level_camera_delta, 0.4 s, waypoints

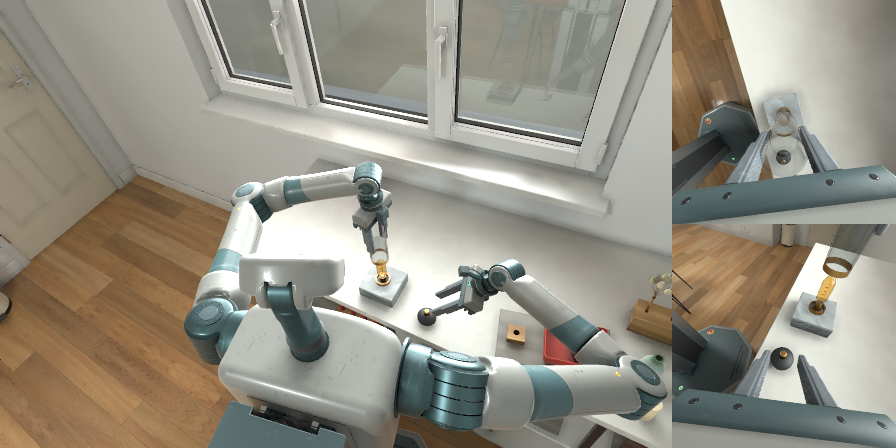R 118 1152 699, -62 76 21, 32 0 95, 50. L -44 1011 845, 0 100 0, 61 0 79, 58. Camera 1260, -12 73 68, 99 17 0

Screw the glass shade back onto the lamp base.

L500562500500500500492
